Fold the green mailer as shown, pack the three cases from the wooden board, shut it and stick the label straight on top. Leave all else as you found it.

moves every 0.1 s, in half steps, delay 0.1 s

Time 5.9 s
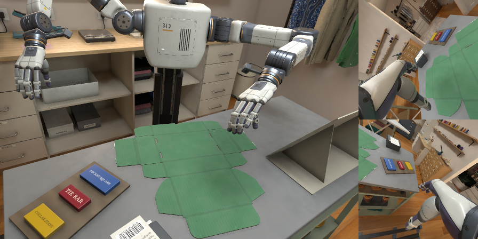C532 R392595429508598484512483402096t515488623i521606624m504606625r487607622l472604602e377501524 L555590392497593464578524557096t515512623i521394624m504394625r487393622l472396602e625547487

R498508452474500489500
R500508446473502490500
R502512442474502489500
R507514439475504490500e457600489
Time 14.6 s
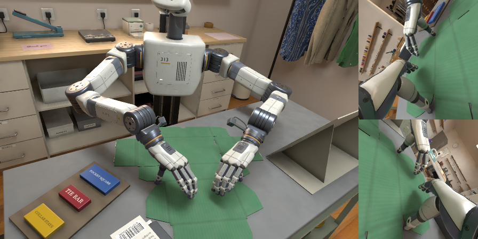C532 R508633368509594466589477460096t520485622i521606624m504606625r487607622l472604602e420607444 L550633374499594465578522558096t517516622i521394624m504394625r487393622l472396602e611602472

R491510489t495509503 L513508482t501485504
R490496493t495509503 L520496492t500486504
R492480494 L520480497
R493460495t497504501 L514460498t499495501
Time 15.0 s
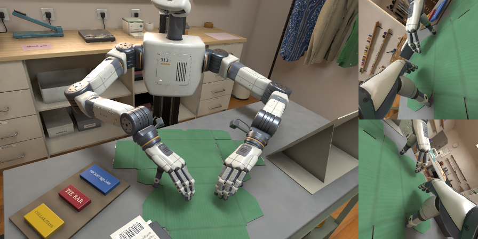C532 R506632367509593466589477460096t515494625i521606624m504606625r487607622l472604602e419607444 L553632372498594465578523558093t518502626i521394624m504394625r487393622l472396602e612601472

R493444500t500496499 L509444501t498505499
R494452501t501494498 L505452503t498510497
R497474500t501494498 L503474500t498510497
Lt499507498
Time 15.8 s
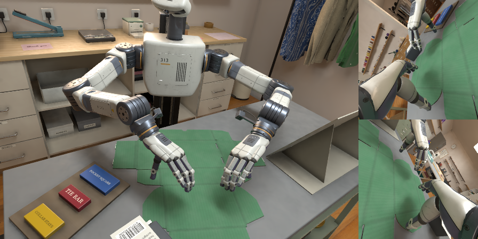C532 R505623366510593465589476461096t515488623i521606624m504606625r487607622l472604602e419603443 L554623372498593464578524557096t515512623i521394624m504394625r487393622l472396602e612597472

hold
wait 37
Li499500500m500504500
Li498500500m500524497r500516501l500505503
Li496500500m501551480r500544492l502529507
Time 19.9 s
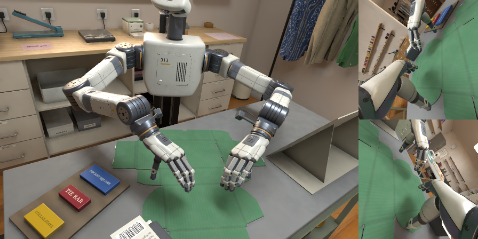C532 R505623366510593465589476461096t515488623i521606624m504606625r487607622l472604602e419603443 L554623372498593464578524557096t515512623i521394624m504396625r487393622l472396602e612598472

Li495500500m502556456r502563465l507558492
Lm502536456r503549448l507560463
Lm501514472r502524457l504536452
Lr501504479l501509465
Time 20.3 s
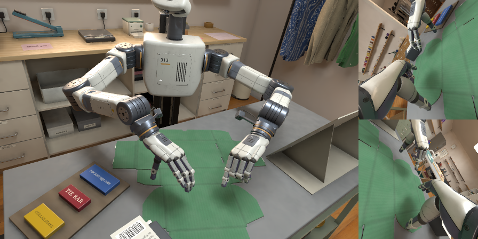C532 R505623366510593465589476461096t515488623i521606624m504606625r487607622l472604602e419603443 L554623372497593464578524557072t515512623i516396624m506455582r490459581l478460584e612598472

Lm500501495l500499489
Lr500500498l501500498
Lr500500498l501500498
Lr500500498l501500498
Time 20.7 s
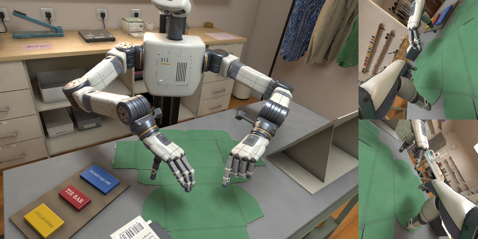C532 R505623366510593465589476461096t515488623i521606624m504606625r487607622l472604602e419603443 L554623372498593464578524557071t515512623i515396624m506456575r490461569l479462561e612598472

Lr500500498
Ri499500500m500496500 Lr500500498l500499499
Ri497500500m500476497r500484501l500495502
Ri496500499m501449480r500456492l502471507 Lr500499499
Ri495500499m502444456r502437465l506442492 Lr500499499
Rm502464456r503451448l507441464
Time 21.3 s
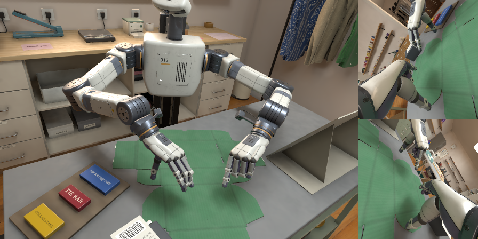C532 R505623366510593465589476461083t515488623i518604624m505568615r487576620l473587608e419603443 L554623372498593464578524557071t515512623i515396624m506456575r490460567l479461559e612598472

Rm501486472r502477456l505465455
Rl502491467
Rm500499495r500500495l500501485
Rr500500498l500500495
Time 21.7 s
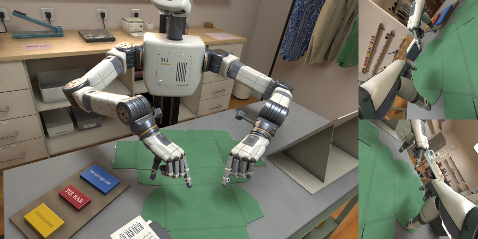C532 R505623366510593465589476461070t515488623i515602625m506544578r490540570l479539566e419603443 L554623372497593464578524557071t515512623i515396624m506456575r490460566l479461560e612598472

Rr500500498l500501497
Rl500500499
Rr500500498
hold
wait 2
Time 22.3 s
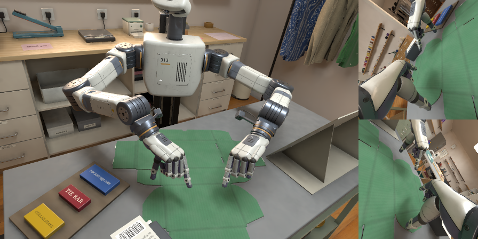C532 R505623366510593465589476461069t515488623i515602625m506544575r490540567l478539560e419603443 L554623372498593464578524557071t515512623i515396624m506456575r490460566l479461560e612598472

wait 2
R484502536499496502500t500515501i500489500e463498513 L505502538500502500500t500488501i500512501
R467506570499494502500t500517499e433502526 L510506576498504499500
R454508595498492503500t500516497 L514508604498506496500t500487501i500512500
R456506596498492503500t500512490i500491489 L513506605498508496500t500491497i500510490e562498574
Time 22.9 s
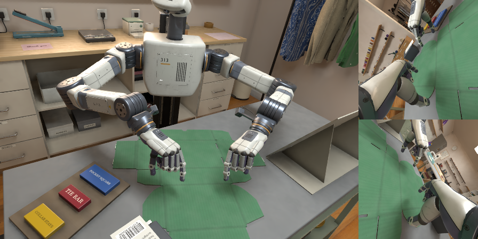C532 R500624377510593464590476464048t515504622i515591625m506544575r490540567l478539560e408604448 L555624384498593463580524555053t515500624i515409625m506456575r490460566l479461560e621598481

R456508592499492502500t501512484i501488482 L514506601500508497500t500489491i500512484
R456510592499492502500t501510487i501489484 L513510598500506497500t501487483i501511484
R455510593499490502500t500504492i500497492 L512510600500506497500t501490485i500503492
R458508593498490503500t499501499i499500500 L511508601500508497500t500496492i501503497
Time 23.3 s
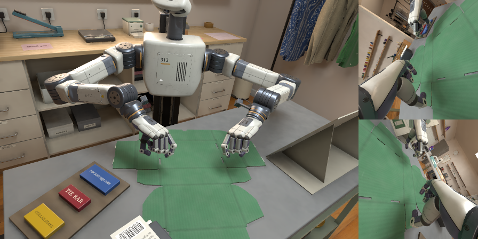C532 R492625396511592463592477470029t516517608i516578608m506544575r490540567l478539560e394606457 L558626404498592462583523551031t517485610i516422609m506456575r490460566l479461560e631598496

R458508593500492503500t500501499i500499499 L514506601500508497500t499499500i500501499
R459508591500492503500 L513508598501506498500t499494500i501508497m500500497r500500498l500500498
R459510589500492503500 L514508594501506498500t500496498i500502499m500500499r500500499l500500499
R463510579499492502500 L512510587500506497500t501491496i501506498m500500497r500500498l500500498
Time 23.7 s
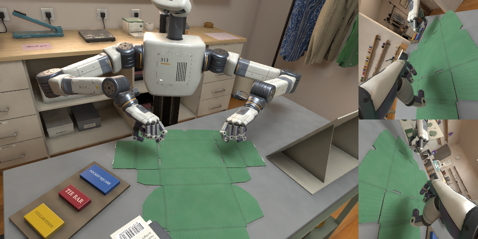C532 R484627414512592462594478475028t516517607i516577607m506544575r490540567l478539560e382605468 L561627423498592461585522547024t516481608i517427607m506456573r490460565l479461558e638597512

R468514566499494502500e456486552 L509514573t500502498i499496501m500500501r500500501l500500501
R473518555500496503500 L507520559501504498500t500503500
R480522542 L507524545i499496501m500500502
R487524532 L506524533
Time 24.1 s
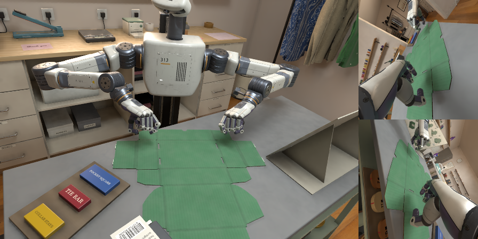C532 R478630425511592462595479478027t516518607i516577607m506544575r490540567l478539560e374603477 L562630436498592461587521545027t516482607i516424608m506456574r490460566l479461559e640595524

R490528525 L504526525
R492526519 L503524520500500500500
R495518511 L502518514
hold
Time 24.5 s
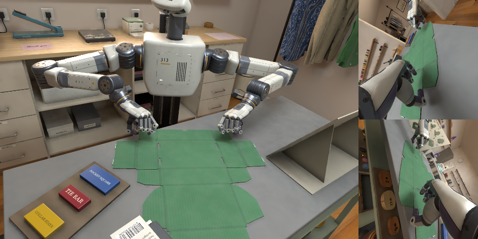C532 R477635429511592462595479478027t516518607i516577607m506544575r490540567l478539560e372604481 L563635440498592461587521545027t516482607i516424608m506456574r490460566l478461559e641595528

hold
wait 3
L501498498
hold
hold
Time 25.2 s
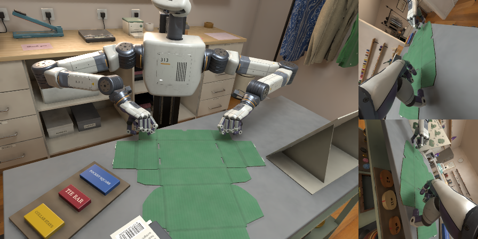C532 R477635429511592462595479478027t516518607i516577607m506544575r490540567l478539560e372604481 L563635440498592461587521545027t516482607i516424608m506456574r490460566l478461559e641595529

hold
R500502500 L498502499
R500508500 L498506499
R499512502 L500512500
R499514502 L502514501
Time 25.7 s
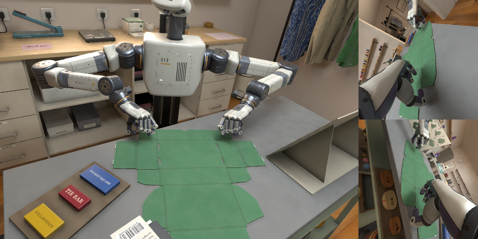C532 R477636429511592462595479478027t516518607i516577607m506544575r490540567l478539560e372604481 L563636440498592461587521545027t516482607i516424608m506456574r490460566l478461559e641595528

R499512502 L502512501
R502512501 L500512500
R501512498 L500512500
R501514498 L500514500
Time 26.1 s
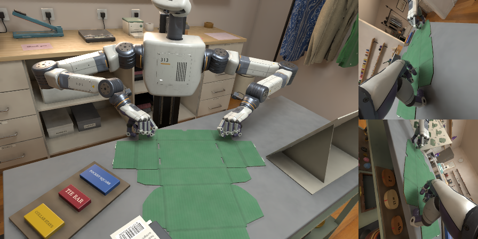C532 R476638430511592462595479478027t516518606i516577607m506544575r490540567l478539560e372605482 L563638440498592461587521545027t516482607i516424608m506456574r490460566l478461559e641596528

R500500500 L500500500t500501500
hold
hold
L500498500t501501500
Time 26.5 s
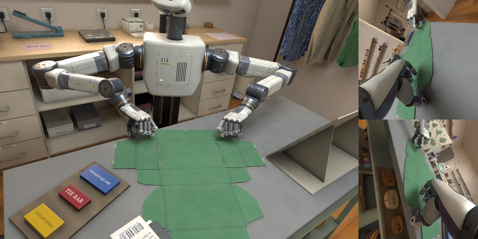C532 R477638430511592463595479478027t516518606i516577607m506544575r490540567l478539560e372605482 L563638440498592461587521545027t516483606i516424608m506456574r490460566l478461559e641596528

hold
Rt501499500 Lt501500500
R501500498 L500502500
R501502498
R504504501498498499500 L496504502
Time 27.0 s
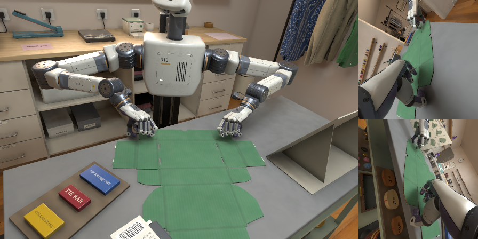C532 R477638430511592462595479478028t516517606i516577607m506544575r490540567l478539560e372605482 L563638440498592461587521545028t516483607i516424608m506456574r490460566l478461559e641596529

R509504501 L491504499
R513504502 L487504498
R516504502 L485502497
R514504500 L487502498
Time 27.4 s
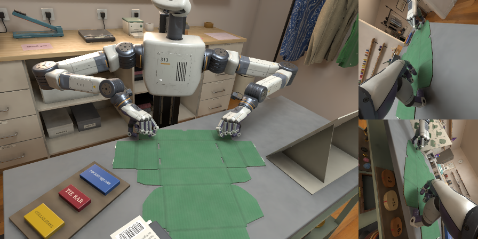C532 R478638430512592462595479479028t516517606i516577607m506544575r490540567l478539560e373606481 L562638440498592461587521545028t516483606i516424608m506456574r490460566l478461559e641596527

R512504501 L491502499
R507500500500500497500 L493500500498500503500
R507492500499500492500 L494492498495500507500
R507482500498500486500t502502499 L494482498495500511500t502498499
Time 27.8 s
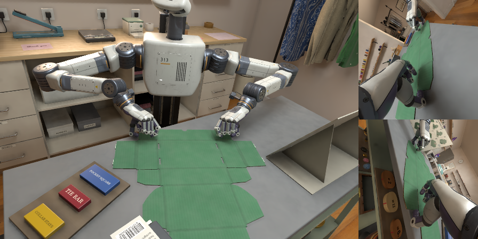C532 R479638430512592462595479479030t515515607i516577607m506544575r490540567l478539560e374606479 L560638440498592460587521545029t515484607i516424608m506456574r490460566l478461559e641596526

R508474503497500483500t502503499 L491474499492500514500t502497499
R509468504497500483500t502504498 L487468501491500516500t502496498
R514464505497500483500 L483464500493502517500
R521464505498500486500t503505497 L478462499495502514500t504495497
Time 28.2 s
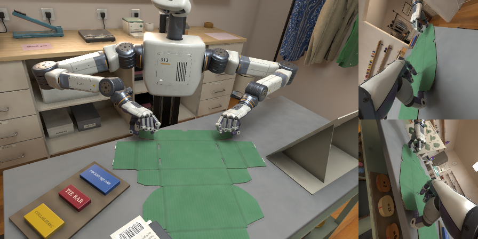C532 R480633430520589460593470479030t514515608i516577607m506544575r490540567l478539560e372605482 L560634440492590456585529544030t514485608i516424608m506456574r490460566l478461559e641595529

R528464505t504505497 L472464497t505495497
R529474504t505505498 L471472496498500506500t505495498
R522488501 Lt506497498
R513502499t506501499 Lt506499499
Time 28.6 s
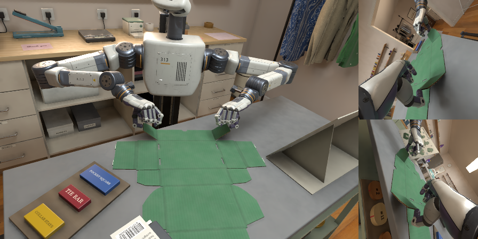C532 R484625431524588459591465480025t514520605i516577607m506544575r490540567l478539560e373604480 L556625440486588454583535542025t513480605i516424608m506456574r490460566l478461559e641595528

Rt506499500 Lt507501500
Rt506498500
R507510500501500496500t507497501 L491508499t507503501
R522500501501504491500t507497501 L481502496501496506500t507504501
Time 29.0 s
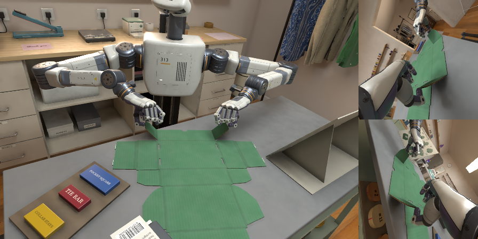C532 R484624430525588458591465480024t515521605i516577607m506544575r490540567l478539560e373604479 L556624439486588454583536542023t514479605i516424608m506456574r490460566l478461559e641595528

R537490500503510485500t507496501 L467492491499492512500t508504501
R550490502504512483500 L459492488501490516500t508504501
R553500501507512483500t507496501 L455498487500490517500t508504501
R556512501508510486500t507495501 L455506487503490517500t508505501
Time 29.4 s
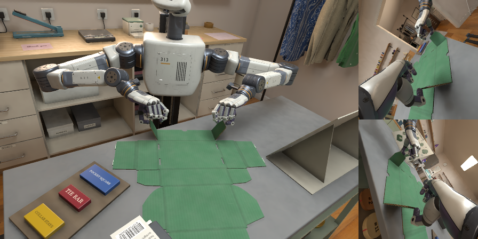C532 R491620431530586458587457474025t515520605i516577607m506544575r490540567l478539560e378608474 L550621438482586453579541546025t515480605i516424608m506456574r490460566l478461559e640596523

R556522501507510487500 L455512487503490517500
R556528501504510488500t505493501 L470514491t507508502
R549524503503508490500 L486504495498496506500t502504501
R541530507500508493500 Lt501502500
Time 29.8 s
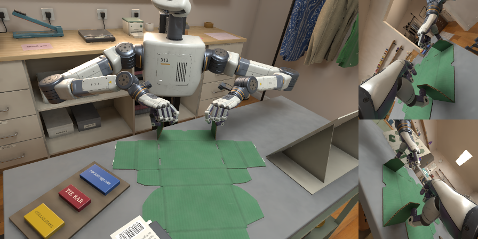C532 R501624431534585460581452467030t522515607i516577607m506544575r490540567l478539560e387618467 L543622436478586453573546551030t523485607i516424608m506456574r490460566l478461559e639599517

R535538506501508496500e534544490 L496500502t498500500
R526544501501510496500t499500499e528542498 L483508496500498503500t496499499
R518542498502510497500t498500499 L467516494499496504500
R510530500t497501499 L460524494501494506500t497498499
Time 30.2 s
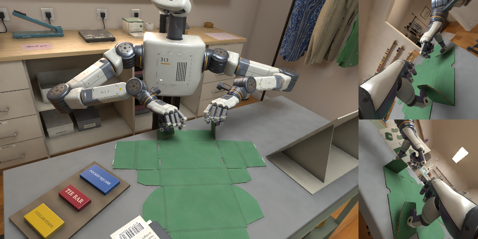C532 R507630432534584459578450463030t522515607i516577607m506544575r490540567l478539560e392624466 L542622436477585453572547551030t521486607i516424608m506456574r490460566l478461559e639600516

Rt496501499 L460528494499492504500t497499499
Rt497501499 L469534492501492506500t497499499e483534468
Rt497501499 L475538494501494506500t498499499
L482540494500494503500t499499499
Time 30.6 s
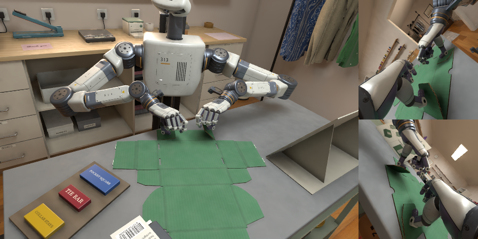C532 R508633432533585459577450460028t517517607i516577607m506544575r490540567l478539560e394627466 L534628435476584452567550555028t516483607i516424608m506456574r490460566l478461559e635608508

R499504494t498500499 L486538495502492501500
R487484493498496499500 L493526495
R473460493496492499500 L498508496t500501500
R457444491495488504500 L510486500498504499500
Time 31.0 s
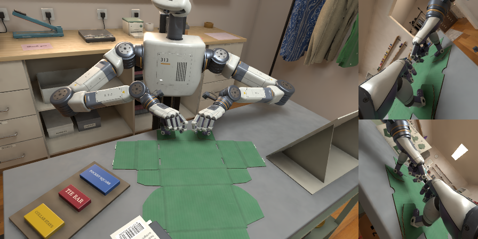C532 R508632432533585459577451460027t515518606i516577607m506544575r490540567l478539560e393626466 L532633435477585452565550558026t515482606i516424608m506456574r490460566l478461559e633613507

R448444490494486508500 L523462502498508499500
R437450477495486511500t501500500 L543446506496512495500t501501500
R434458462496488512500 L553444506497514490500t501501500
R436470442496490512500 L568448494498512489500
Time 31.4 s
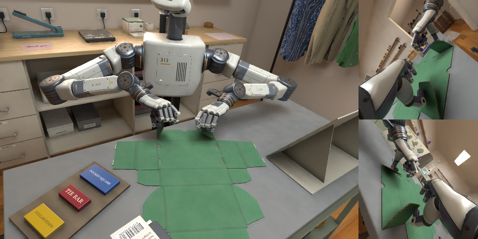C532 R496621429532585459583454470027t515518606i516577607m506544575r490540567l478539560e380609471 L537626436477585452569549553027t516482606i516424608m506456574r490460566l478461559e637603513

R449484427498492513500 L577456479499512487500
R467502412500494514500 L579470458499510487500
R480514404500494514500 L570484444499508487500
R489522399501494513500 L555502426502506487500
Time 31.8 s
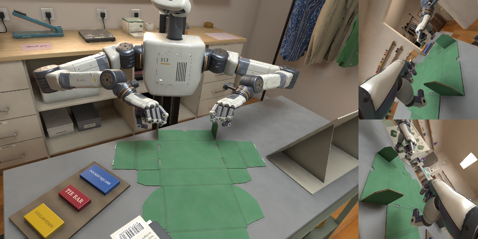C532 R487618416527587459588460475027t516518606i516577607m506544575r490540567l478539560e379605471 L550618432481586453576544548028t516483606i516424608m506456574r490460566l478461559e640596519

R491522400501496513500 L542514414505506486500
R491524403500496514500 L535520407505506486500
R491526405500496514500e542498459 L534522404505504486500e476506431
R493532417501498513500 L533524406505504486500
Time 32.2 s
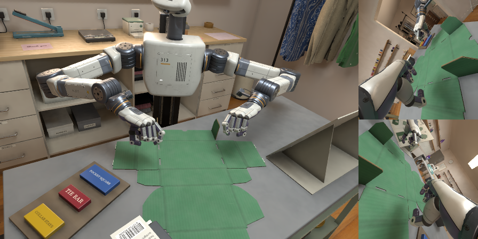C532 R485622396521589460592469478027t516518606i516577607m506544575r490540567l478539560e386605463 L560620416486589456582535546028t516483606i516424608m506456574r490460566l478461559e637598510

R494536429502500511500 L531526412502504487500
R495546442500500510500 L526532423503502490500
R496548450501500508500 L523538433503502490500
R498534469 L520544445504500491500
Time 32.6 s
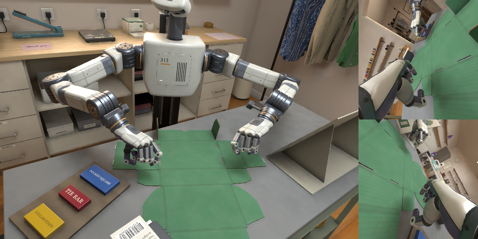C532 R483631380513591462595477479027t516518606i516577607m506544575r490540567l478539560e396607456 L567627397493591459586526544028t516483606i516424608m506456574r490460566l478461559e630600494

L517548453504500491500
L509534470
hold
L501500498
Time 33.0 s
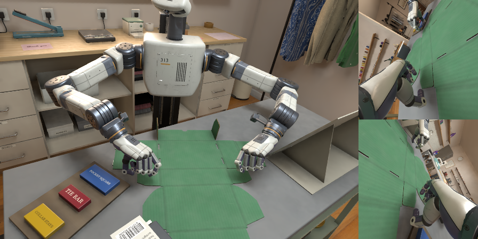C532 R483634377512592462595479478027t516518606i516577607m506544575r490540567l478539560e397608455 L569634388498592461587521544028t516483606i516424608m506456574r490460566l478461559e626602489

R500500500499500502500
R500500500
hold
R500504500 L500504500
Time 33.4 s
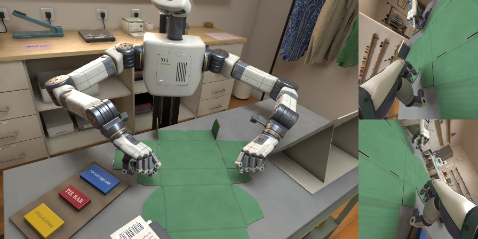C532 R483634378511592462595479479027t516518606i516577607m506544575r490540567l478539560e397608455 L570634388498592461587521544028t516483606i516424608m506456574r490460566l478461559e626602489

R500510500 L500512500
R502518501 L500518500
R502522501 L497522500
R504518501 L496518499
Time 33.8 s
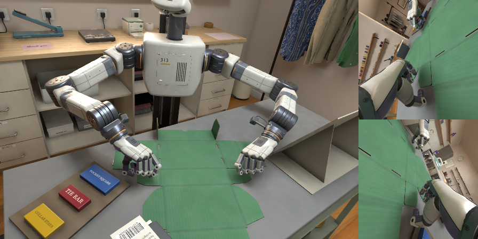C532 R483636378511592462595479479027t516518606i516577607m506544575r490540567l478539560e397608455 L570636388498592461587521544028t516483606i516424608m506456574r490460566l478461559e626603489

R509510501 L490510500e498496496
R513502502 L488502499
R516500502 L484502498
R514500500 L487502498
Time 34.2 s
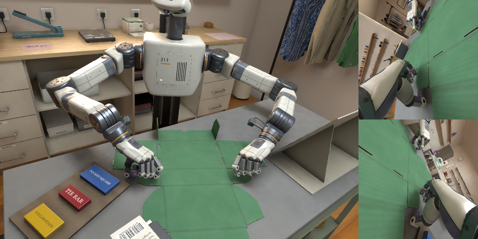C532 R485638378511592462595479479028t516517606i516577607m506544575r490540567l478539560e398609455 L567638388498592461587521544028t516483607i516424608m506456574r490460566l478461559e626603489

L491502499t500499500
R507498500500500497500 L491500499499500502500
R507490500499500492500t502501499 L494492498495500507500t502498499
R506480502498500486500t502502499 L494482498495500511500
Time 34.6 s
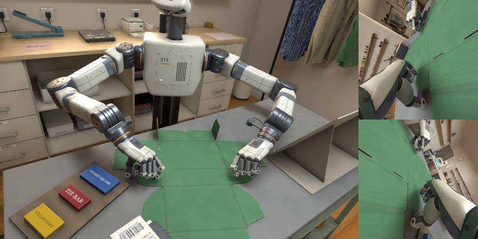C532 R486638378512592462595479479029t515516607i516577607m506544575r490540567l478539560e398609455 L567638388498592460587521544029t514484607i516424608m506456574r490460566l478461559e626603488

R509472504497500483500 L493472500492500514500t503497498
R514468505496500485500t503503498 L486466500492500514500
R517464504496500485500 L480464500492500514500
R524464505498500486500t504504498 L476464500495500514500t503496498
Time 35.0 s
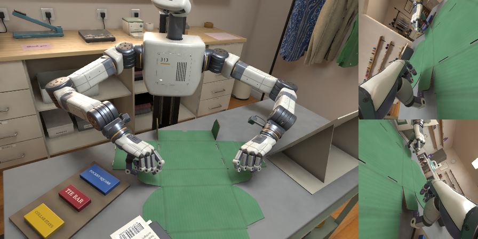C532 R486632378520589459593469479029t514515607i516577607m506544575r490540567l478539560e397610456 L566632388491589456585530543029t514484607i516424608m506456574r490460566l478461559e627604490

R529466504500500490500 L470466498496500509500t504496498
R529476504e510488490 L471474496
R522492504t505502499 L478490496t505498499
L488504496t506499499
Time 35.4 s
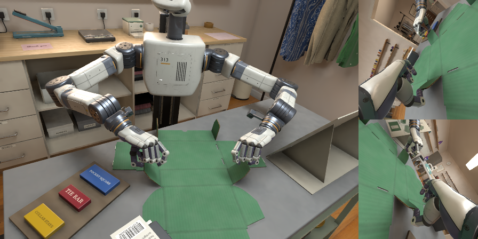C532 R490625378525588458591465479026t514519606i516577607m506544575r490540567l478539560e397609455 L562625388487588454583535542025t514480606i516424608m506456574r490460566l478461559e627603490

Rt505500500 Lt505501500
Rt505499500 Lt506501500
Rt506498500 Lt505502501
Rt506497500 Lt506503501
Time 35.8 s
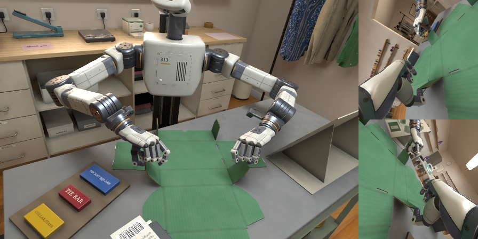C532 R490624379525588458591465479025t515520605i516577607m506544575r490540567l478539560e397608455 L562624388487588454583535542025t515480605i516424608m506456574r490460566l478461559e627602489

R509508501501500498500t506497501 L491510499500500503500
R522500501503504492500t506497501 L481502496500498507500t506503501
R539490501503508485500 L467494491501494513500t506502500
R552490500504510483500t506498500 L457492489501490516500t506502500
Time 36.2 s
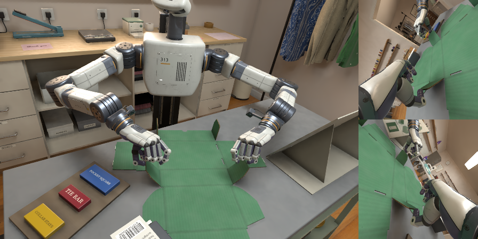C532 R493622379527587458589461477027t515518606i516577607m506544575r490540567l478539560e399608454 L560622387484587453581539544027t516482606i516424608m506456574r490460566l478461559e626602489

R554500500506512485500 L455500487501490516500e492494487
R556512501506512485500 L454508489502490514500e490498486
R556524501505510486500t506496501 L455514487502490514500e489500485
R553536501505508489500t505494501 L467518491502494511500t505504501e493508493
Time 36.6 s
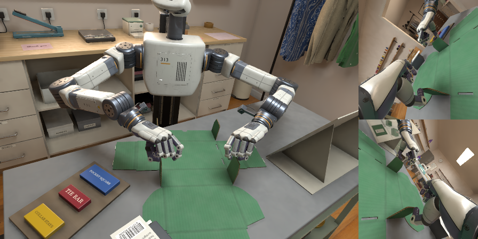C532 R504622379532585459583454469028t520517606i516577607m506544575r490540567l478539560e403610452 L551619385479585452574545549025t518480606i516424608m506456574r490460566l478461559e624601486

R549528501501508491500t501497500 Lt503505501
R545532505502508494500 Lt500502500
R535534506502508494500t499499500 L499498502t499501500
R526542501503510495500t498500499 L482506497500496503500t498500500
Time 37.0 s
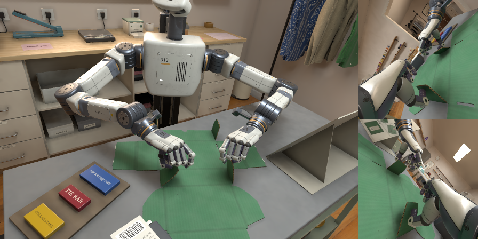C532 R512627380534585459580451465030t521515607i516577607m506544575r490540567l478539560e407613450 L549621385477585452573547550029t521485607i516424608m506456574r490460566l478461559e624602485

R517544497502510497500t497500499 L466516493502494504500t497500499
R510530500t496501499 L457526491501494506500t497499499
R503512500 L460530494499494504500t497499499
Rt498501499 L469536495499494504500
